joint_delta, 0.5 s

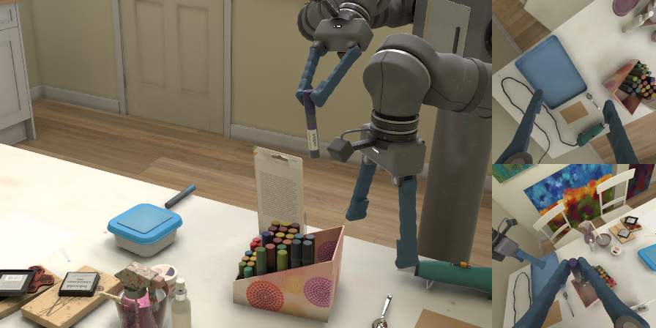R joints 85 -16 -67 78 70 -92 -93, 561 319 418, 59 50 -64, 52 -84 -17, 16. L joints 80 65 -64 70 128 -131 56, 542 582 286, 0 0 -100, 10 -99 0, 124. Camera 943 1278 753, -24 -88 -42, -97 26 2

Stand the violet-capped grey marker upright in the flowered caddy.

R386514395517356623410484
